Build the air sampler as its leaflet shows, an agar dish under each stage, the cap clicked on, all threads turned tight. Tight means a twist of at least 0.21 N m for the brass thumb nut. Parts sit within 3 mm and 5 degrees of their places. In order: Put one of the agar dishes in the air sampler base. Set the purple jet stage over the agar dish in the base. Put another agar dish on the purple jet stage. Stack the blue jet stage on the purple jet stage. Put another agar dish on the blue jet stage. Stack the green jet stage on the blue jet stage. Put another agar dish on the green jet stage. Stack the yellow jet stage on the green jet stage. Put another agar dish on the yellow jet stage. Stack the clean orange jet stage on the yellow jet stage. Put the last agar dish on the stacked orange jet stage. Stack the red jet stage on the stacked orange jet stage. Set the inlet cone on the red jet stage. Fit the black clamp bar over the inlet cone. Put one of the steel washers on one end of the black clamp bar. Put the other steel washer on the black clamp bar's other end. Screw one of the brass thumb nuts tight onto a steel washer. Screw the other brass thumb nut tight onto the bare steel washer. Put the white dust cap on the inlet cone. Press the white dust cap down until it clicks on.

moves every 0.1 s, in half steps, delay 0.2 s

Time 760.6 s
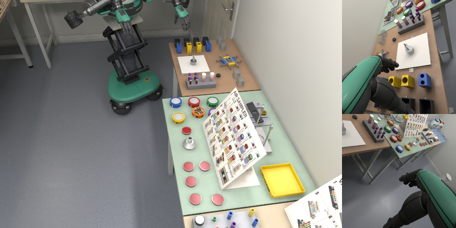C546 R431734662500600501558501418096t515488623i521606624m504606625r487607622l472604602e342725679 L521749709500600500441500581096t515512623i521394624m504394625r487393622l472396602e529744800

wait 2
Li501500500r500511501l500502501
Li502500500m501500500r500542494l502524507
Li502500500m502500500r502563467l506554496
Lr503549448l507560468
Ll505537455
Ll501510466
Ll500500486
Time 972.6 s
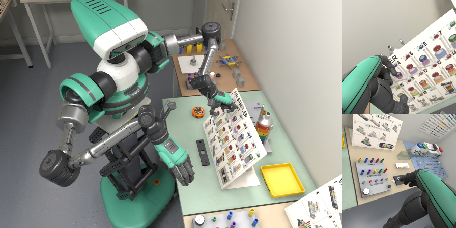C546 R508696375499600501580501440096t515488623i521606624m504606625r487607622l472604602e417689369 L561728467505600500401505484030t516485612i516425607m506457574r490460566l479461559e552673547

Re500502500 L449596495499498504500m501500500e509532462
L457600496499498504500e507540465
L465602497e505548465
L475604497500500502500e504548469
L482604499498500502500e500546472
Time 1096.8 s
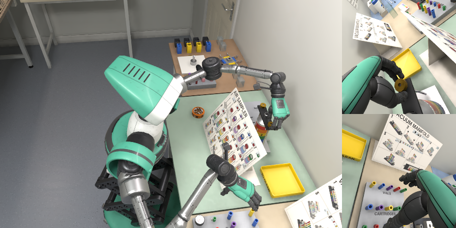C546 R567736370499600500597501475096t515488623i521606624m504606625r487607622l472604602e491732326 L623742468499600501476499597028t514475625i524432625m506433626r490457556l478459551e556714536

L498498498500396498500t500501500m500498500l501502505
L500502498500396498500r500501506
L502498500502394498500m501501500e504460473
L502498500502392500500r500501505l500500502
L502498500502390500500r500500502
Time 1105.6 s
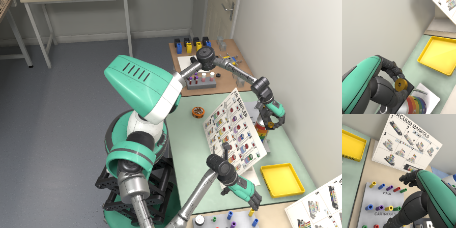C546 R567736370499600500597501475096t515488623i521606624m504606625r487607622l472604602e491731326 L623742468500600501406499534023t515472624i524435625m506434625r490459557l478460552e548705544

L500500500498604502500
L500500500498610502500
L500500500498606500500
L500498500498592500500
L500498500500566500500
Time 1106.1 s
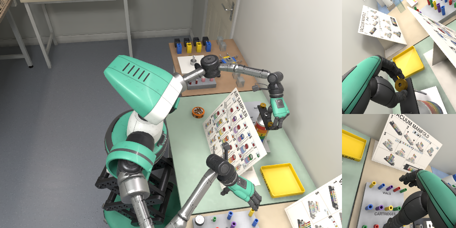C546 R567736370499600500597501475096t515488623i521606624m504606625r487607622l472604602e491731326 L623742468499600501474499597023t515472624i523435626m506434625r490458556l478459551e556713536

L500498498500532500500
hold
L498498500
L498498500502500498500
hold
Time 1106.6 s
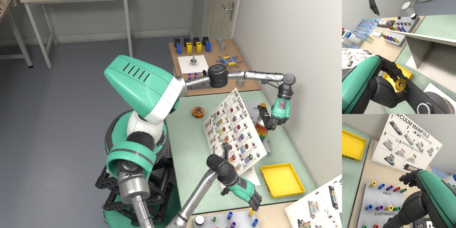C546 R567736370499600500597501475096t515488623i521606624m504606625r487607622l472604602e491731326 L623742468499600499534501594023t516473624i523435626m506435625r490458556l478459551e562714521

Lt499488497i500506498m500504499r500499499l500499499
L500498500500496500500t499493498i500503499m500502499
L500498500500490500500t500499500i500501500m500501500r500501500l500501500
L500500500500472500500t501501500i499499500m500499500r500501501l500501501e485496538
L498500500502442500500t501501500i499498500m500499500
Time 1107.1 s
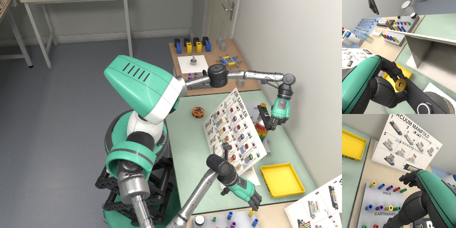C546 R567736370499600500597501475096t515488623i521606624m504606625r487607622l472604602e491731326 L623742468500600500533500595024t515473624i524435625m506435625r490457556l478458551e562714522

L498500500502418500500t501501500i500498500m500498500
L498498500500402500500t500502500i500497500m500497500
L496498501500396498500t500504500i500497500m500496500e456484571
L496500501500396498500t500502500i500496500r500500502l501500501
L498498498500396498500t500501500r500501504l501502503
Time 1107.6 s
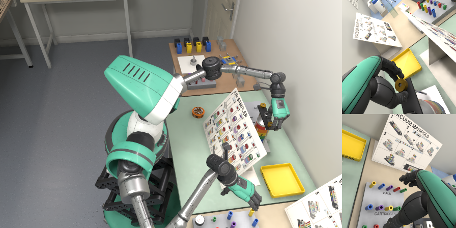C546 R567736370499600500597501475096t515488623i521606624m504606625r487607622l472604602e491731326 L623742468499600501475499597029t516476625i523432626m506432625r490458557l477459552e555714538

L500502498500396500500m500499500r500501503l501502503e486468504
L502500498500396498500t499500500r500501506l501502503
L502500498500394500500l501500505
L500496498500390500500r500500504e520458443
L500496500502390500500r500500502
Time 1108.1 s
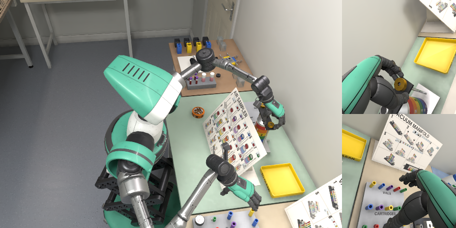C546 R567737370499600500597501475096t515488623i521606624m504606625r487607622l472604602e491731326 L623742468500600500406500535035t516478624i523428626m506429625r490459561l478461555e549706543

L500496502504390499500
L500500500504390499500r500500501e530476401
L502500498502394500500
L500498498502408500500e519490406
L498500500502430502500e509490424
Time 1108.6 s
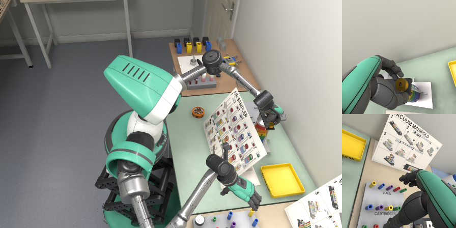C546 R567736370499600500597501475096t515488623i521606624m504606625r487607622l472604602e491731326 L623742468500600500420500439035t515478624i523428626m506429625r490460566l479461559e556698524

L498498500500462502500
L498498500500488500500
hold
L498500500
Lt500495500i500505500m500504500
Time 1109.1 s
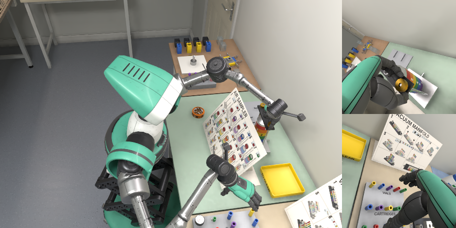C546 R567736370499600500597501475096t515488623i521606624m504606625r487607622l472604602e491731326 L623742468500600500461500408035t515478624i523428626m506429625r490460566l479461559e558696509

Lt500494500i500506500m500505500
Li500506500m500505500
Lt500495500i500506500m500505500
Lt500499500i500502500m500501500
Lt501492498i500504499m500503499r500500499l500500499
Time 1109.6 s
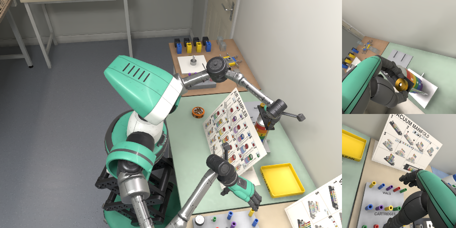C546 R567736370499600500597501475096t515488623i521606624m504606625r487607622l472604602e491731326 L623742467500600500461500408026t515474625i523433626m506433626r490460566l479461559e558696509

Lt501485495i499507497m500506497r500500497l500500497
Lt502481495i499509497m500508497
L500500500500510500500t502483495r500500497l501499497
L500500500500538500500t502483495i499510497m500508497r500500497e491490534
L500500500498568502500l501499498
L498500502498590502500r500500497l500500498
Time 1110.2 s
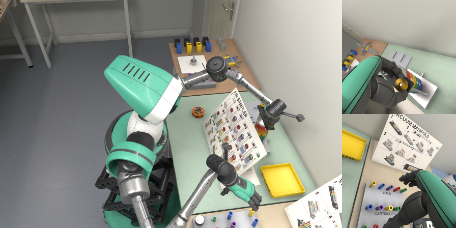C546 R567736370499600500597501475096t515488623i521606624m504606625r487607622l472604602e491731326 L623742467500600500459500409023t515472624i524434625m506435625r490460563l479460556e558696510

L498500500498604500500e472508599
L498500500498612500500t501483495r500499497l500500498
L498500498498612502500
L498500498498612500500e474538574
L498500498498610500500r500499498l500499499
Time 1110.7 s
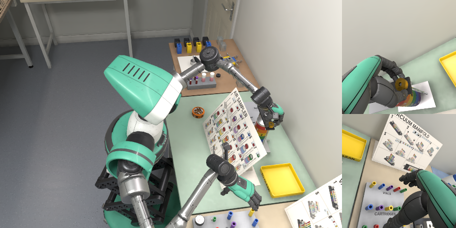C546 R567736370499600500597501475096t515488623i521606624m504606625r487607622l472604602e491731326 L623742468500600500402500480022t516472624i525434625m506435625r490459558l479460553e552697532

L498500498498606500500
L498500498498604502500
L498500498498602502500
L500500498498602500500
L500500498498606500500
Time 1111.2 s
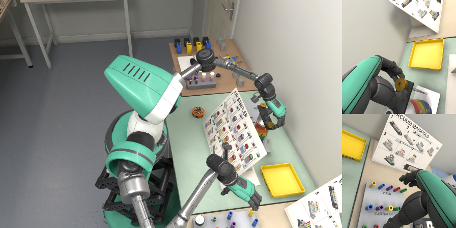C546 R567736370499600500597501475096t515488623i521606624m504606625r487607622l472604602e491731326 L623742468500600501423499564022t515472624i525435625m506435625r490458556l478459551e549708544

L500498498500610500500
L500498498500600500500
L498498498498584500500
L498498498500552500500
L498498498502522500500
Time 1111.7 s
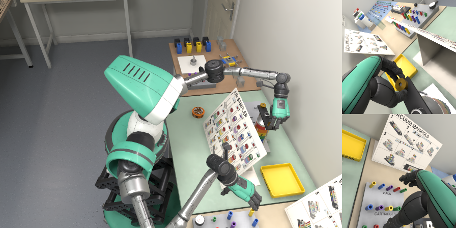C546 R567736370499600500597501475096t515488623i521606624m504606625r487607622l472604602e491731326 L624742468500600500516500599022t516472624i525435625m506435625r490458556l478459551e559714530

hold
hold
L498498500502492500500t500485496i498508498m500506498r500499500
L498498500502478500500t500494498i499503499m500502499
L498498500502452500500t501500500i500499500m500499500r500501500e478496558
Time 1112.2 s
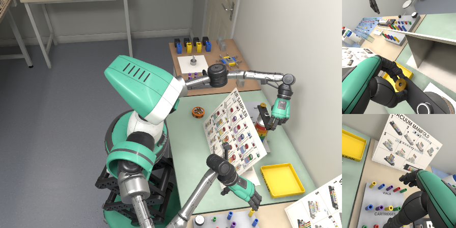C546 R567736370499600500597501475096t515488623i521606624m504606625r487607622l472604602e491731326 L623742468500600500532500595022t516472624i525435625m506436625r490458556l478459551e562714522

L498498500500426500500t501501500m500499500r500501500
L496500503500408500500t501501500i500498500m500498500
L496500501500398498500t501501500i500497500m500498500e456484575
L498498500502394498500t500503500i500496500m500497500
L498498500500396498500m500497500
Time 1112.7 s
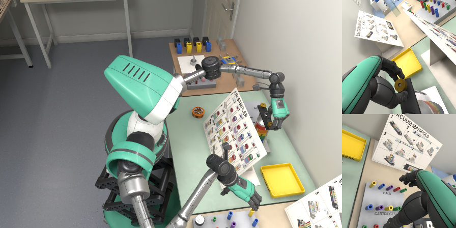C546 R567736370499600500597501475096t515488623i521606624m504606625r487607622l472604602e491731326 L623742468499600501481499598027t516475624i524434625m506433625r490458556l478459551e555714537

L500502500500396498500t500502500i500498500e483470510
L500500498500394498500
L500498498502392500500i500499500r500500503l500501501
L502498500502392500500r500500504e519458447
L502498500502390498500r500501503l501502505
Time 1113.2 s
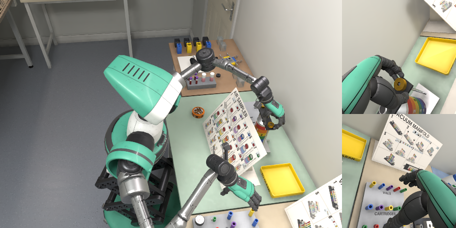C546 R567736370499600500597501475096t515488623i521606624m504606625r487607622l472604602e491731326 L623742468500600500405500531033t516478624i524430625m506429625r490458557l478459552e549707544

L502498500502390498500t499500500m500499500r500500502e528464415
L502498500504390499500i499500500r500500502
L500498500504392501500r500500502l500500502
L500498500502406502500r499500502l500500502e521490406
L498498500502422500500r499500502e510486418
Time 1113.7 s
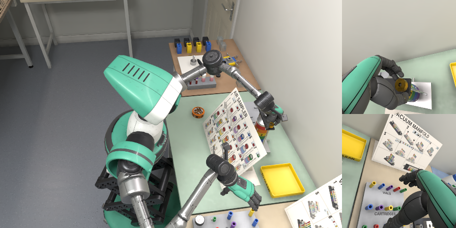C546 R567736370499600500597501475096t515488623i521606624m504606625r487607622l472604602e491731326 L623742468500600500423500436034t515478624i524429625m506429625r491459562l479461557e555698525

L498498500502452500500r500500502l500500502
Lr500500502
hold
Lr500501501
L498498500500500500500t500498500i500502500m500502500r500501501
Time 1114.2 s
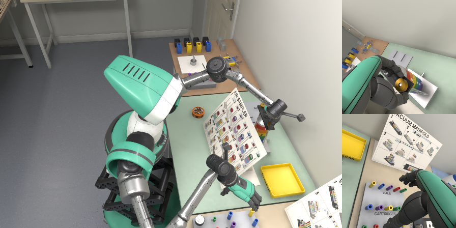C546 R567736370499600500597501475096t515488623i521606624m504606625r487607622l472604602e491731326 L623742467500600500461500408034t515478624i523429625m506429625r490459565l478461559e558696509

Lt500495500i500504500m500505500
Lt500495500i500504500
L500500500t500495500i500504500m500505500
Lt500496500i500504500m500505500
Lt500499500i501500500m500501500
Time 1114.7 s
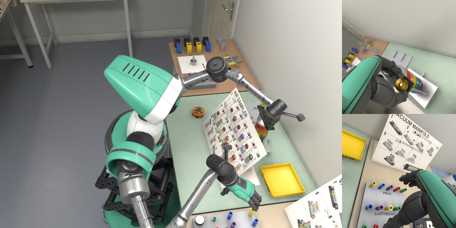C546 R567736370499600500597501475096t515488623i521606624m504606625r487607622l472604602e491731326 L623742467500600500461500408026t515474625i524433625m506433625r490460566l478461559e558696509

Lt501493498i500502499m500502498r500500499l501500499
Lt501486496i499505498m500505497r500500497l501500497
L500500500500504500500t502482495i498508498m499508497
L500500500500528500500t501484495r500500497l501500497e492490525
L500500502498558500500i499508498r500500497l501499497
L498500502498586502500
L498500502498604502500r500500497l500500498e473506597
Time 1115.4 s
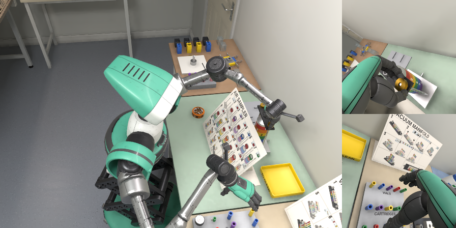C546 R567736370499600500597501475096t515488623i521606624m504606625r487607622l472604602e491731326 L623742467500600500453500412022t515471624i523434625m506434625r490460563l479461556e558695511

L498500500498612500500l500500498
L498502500498614500500r500499497l500500498
L498502500498614502500e473538581
L498500498498614502500
L498500498498610500500r500499499l500499499
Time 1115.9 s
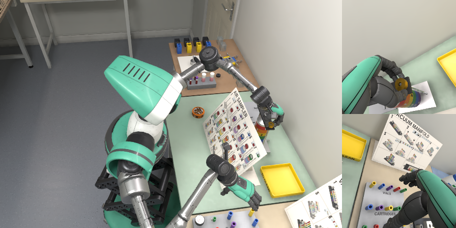C546 R567736370499600500597501475096t515488623i521606624m504606625r487607622l472604602e491731326 L623742468500600500401500485022t516471624i524434625m505435625r490460558l479460553e551699535

L498500500498606500500e497534523
L500500498498604500500
L500500498498602502500t501485496m501508497r499499499l500499499e529542480
L500500500498604502500
L500500500498610502500
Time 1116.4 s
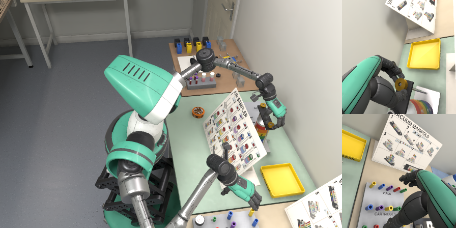C546 R567736370499600500597501475096t515488623i521606624m504606625r487607622l472604602e491731326 L623742468500600501428499569022t515471624i524434625m505434625r490459557l478459551e549708544

L500498498498606500500
L500498498498592500500
L498498498500564500500e525490422
L498498498502530500500
hold
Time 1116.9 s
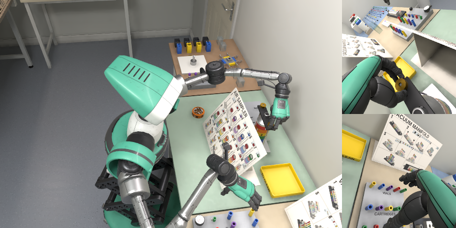C546 R567736370499600500597501475096t515488623i521606624m504606625r487607622l472604602e491731326 L623742468499600499523501597022t515472624i524435625m506435625r490458556l478458551e561715525

hold
hold
L498498500502492498500t501491498i499503499m500503499
L498498498502480498500t501500500i500501500m500501500
L498498500502452500500t500501500i500499500m500499500
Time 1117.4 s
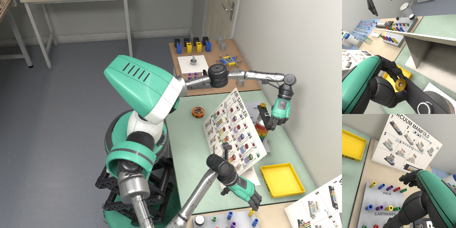C546 R567736370499600500597501475096t515488623i521606624m504606625r487607622l472604602e491731326 L623742468499600500536501593022t515472624i524435625m506435625r490458556l478458551e562713520

L498500500502426500500t501501500i500498500m500498500
L498500502500406498500t501501500i500497500m500497500
L498500500500396498500t501502500i500497500m500497500e453484581
L498498500500392498500t500502500m500497500
L498498498500394498500t500502500i500498500r500501502l500501501
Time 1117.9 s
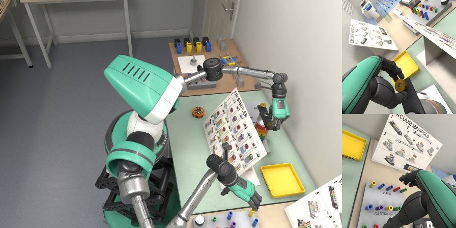C546 R567736370499600500597501475096t515488623i521606624m504606625r487607622l472604602e491731326 L623742468500600501485499599028t515475625i524433625m507433625r490458556l478458551e556714536

L498500498500396498500i500498500r501503503
L500500498500396498500m500499500r500501505l501502505e493464493
L500500500502394500500r500500504l501501504
L502498500502392500500r500500503l501501506
L502496500502390498500r500500502e525460432
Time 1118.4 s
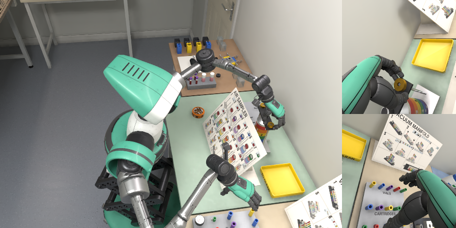C546 R567736370499600500597501475096t515488623i521606624m504606625r487607622l472604602e490731326 L623742468500600500410500543033t515478624i524430625m507430625r490460559l478460553e549707544

L502498500502390500500i500499500r500500502l500500503
L502498502502390500500r500500502e527466405
L500500500502390500500r500500502l500500501
L500498500504402499500r500500502
L498500498502418502500r500500502e514492413
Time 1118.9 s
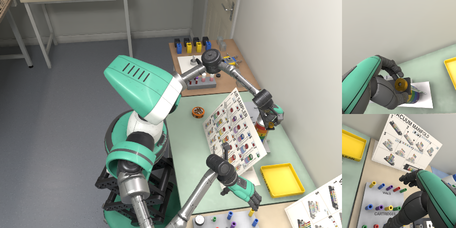C546 R567736370499600500597501475096t515488623i521606624m504606625r487607622l472604602e491731326 L623742468500600499415499447034t515478624i524429625m507429625r490460564l478461559e555697526

L498498500502448502500
L500496500502480500500
L498498500500496500500
L498500500
Lt500498500m500501500
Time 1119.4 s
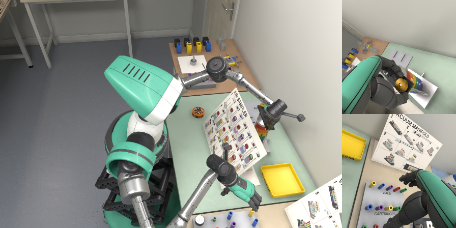C546 R567737370499600500597501475096t515488623i521606624m504606625r487607622l472604602e491731326 L623742467500600500461500408034t515478624i524429625m507429625r490460566l478461559e558696509

Lt500495500i500504500m500504500
Lt500495500
Lt500495500m500504500
Lt500495500i500504500m500499500
Lt500501500m500499500
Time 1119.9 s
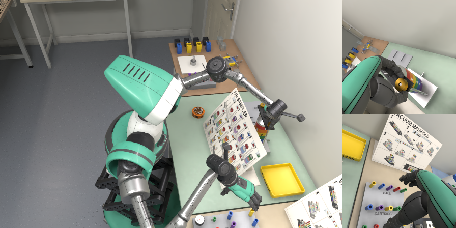C546 R567736370499600500597501475096t515488623i521606624m504606625r487607622l472604602e491731326 L623742467500600500461500408029t515475624i524431625m507431625r490460566l478461559e558696509

Lt500499499i500499500m500501500
Lt501492498i499501499m500504499r500500499
Lt501485496i499505499m499507498r500500497l501500497
Lt501483496i499507499m499507498
L500498502500502500500t501488497i499505499m500505498r500500497
L500500502500526500500m500505498r500500497l501500497e493490523
L498500502500556500500r500500497
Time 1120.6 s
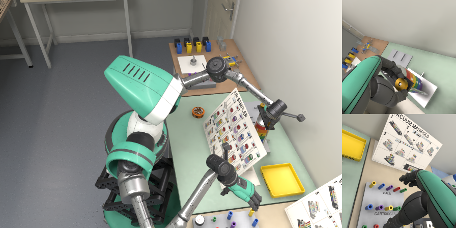C546 R567736370499600500597501475096t515488623i521606624m504606625r487607622l472604602e491731326 L623742467500600500461500408023t515471624i524433625m506433625r490460564l479461557e558696509

L498500502498582502500i500505499r500500497
L498500502498600502500t500488497r500499497l500500498e475506594
L498500502498610500500t500486496i499507498m500506498
L498502500498614500500t500484495m500507498r500499498l500499498e468526598
L498502500498614502500i499508498r499499498
